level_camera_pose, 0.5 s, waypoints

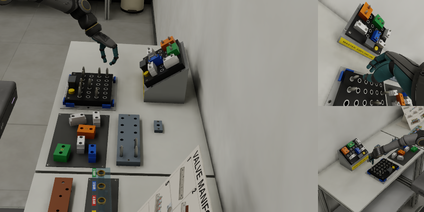R -127 774 1469, 4 100 -2, 92 -4 -38, 16, tips 13 25 105, 18 54 106, 3 53 105. Base. Camera 880, 4 55 84, 100 -8 0
R468694617504600498592496462016t500500500i500500500m500500500 B500500500

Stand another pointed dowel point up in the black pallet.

R488686572502600499593498462017t500499500i500499500
